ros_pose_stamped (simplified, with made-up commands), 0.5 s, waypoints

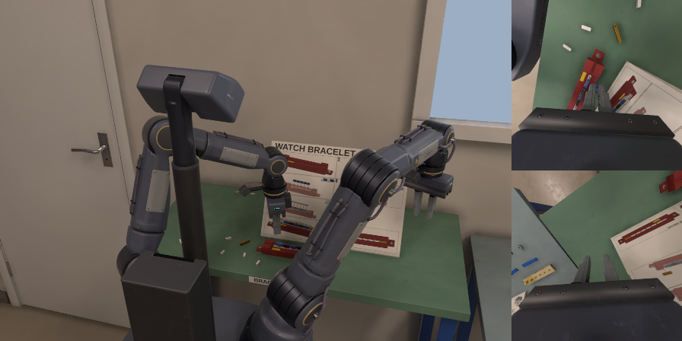R 383 -473 180, 0 0 -100, 41 91 0, 23. L 367 -75 71, 1 -4 -100, 94 34 -1, 5. Base. Camera -766 -379 887, 84 27 -47, 29 -96 -3
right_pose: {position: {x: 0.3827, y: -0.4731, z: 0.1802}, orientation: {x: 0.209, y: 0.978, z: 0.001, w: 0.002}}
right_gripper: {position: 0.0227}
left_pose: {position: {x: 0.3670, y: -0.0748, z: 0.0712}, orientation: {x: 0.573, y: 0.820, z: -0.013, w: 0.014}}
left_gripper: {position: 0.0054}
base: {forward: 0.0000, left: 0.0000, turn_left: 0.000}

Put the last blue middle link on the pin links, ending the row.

left_pose: {position: {x: 0.3503, y: -0.1528, z: 0.0697}, orientation: {x: 0.690, y: 0.724, z: -0.018, w: 0.018}}
left_gripper: {position: 0.0004}
